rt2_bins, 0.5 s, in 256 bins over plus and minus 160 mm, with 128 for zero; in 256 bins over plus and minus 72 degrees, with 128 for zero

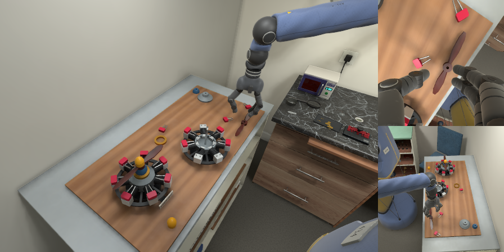R 647 -451 90, -1 1 -100, -78 -62 0, 48, tips 0 -36 176, 15 34 178, -15 35 178. Base. Camera 249 267 672, 54 -51 -66, -66 -75 4

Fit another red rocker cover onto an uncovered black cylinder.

0 152 62 115 128 128 165 174 128 128 128 128 128 128 128 128 128 128 128 128
